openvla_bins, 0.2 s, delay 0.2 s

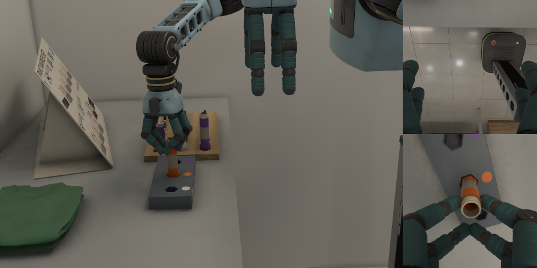R -74 29 1174, 7 94 34, 94 5 -34, 16, tips 18 -15 130, 19 17 131, -19 5 127, -19 -6 127. L 87 -83 703, 4 93 37, 2 -37 93, 112, tips 19 66 131, 19 -66 131, -19 -66 131, -19 66 131. Base. Camera 560, -4 -93 -37

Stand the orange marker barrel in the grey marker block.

128 128 128 128 128 128 55 128 123 128 128 131 128 128 131 128 128 124 128 128 128 128 128 128 128 255 128 128 128 128 128 128 128 128 128 128 128 128 128 128 128
